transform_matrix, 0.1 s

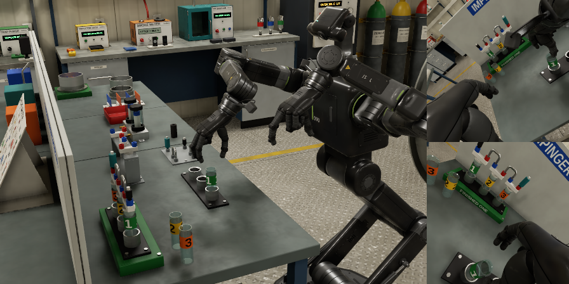R 540 86 154, 2 -3 -100, 100 0 2, 56, tips 15 11 124, 24 82 125, 6 82 125, -10 41 65, -21 39 59. L 379 276 255, 0 0 -100, -100 0 0, 96, tips 15 12 123, 23 -106 124, 6 -106 125, -10 -40 66, -21 -39 59. Base. Camera 1008 1321 706, -34 -87 -36, -93 37 -3
right matrix: -0.002 1.000 0.020 0.540 1.000 0.002 -0.028 0.086 -0.028 0.020 -0.999 0.154; gripper: 0.056; thumb: 0.015 0.011 0.124; index: 0.024 0.082 0.125; middle: 0.006 0.082 0.125; ring: -0.010 0.041 0.065; little: -0.021 0.039 0.059
left matrix: -0.001 -1.000 -0.004 0.379 -1.000 0.001 -0.003 0.276 0.003 0.004 -1.000 0.255; gripper: 0.096; thumb: 0.015 0.012 0.123; index: 0.023 -0.106 0.124; middle: 0.006 -0.106 0.125; ring: -0.010 -0.040 0.066; little: -0.021 -0.039 0.059
base: 0.000 0.000 0.000

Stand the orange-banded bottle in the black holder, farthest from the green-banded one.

right matrix: -0.001 1.000 0.021 0.539 1.000 0.002 -0.028 0.086 -0.028 0.021 -0.999 0.154; gripper: 0.057; thumb: 0.015 0.010 0.124; middle: 0.006 0.083 0.125; ring: -0.010 0.041 0.066; little: -0.021 0.039 0.060
left matrix: 0.000 -1.000 -0.002 0.377 -1.000 0.001 -0.003 0.277 0.003 0.002 -1.000 0.255; middle: 0.005 -0.106 0.125
base: 0.004 -0.001 0.006
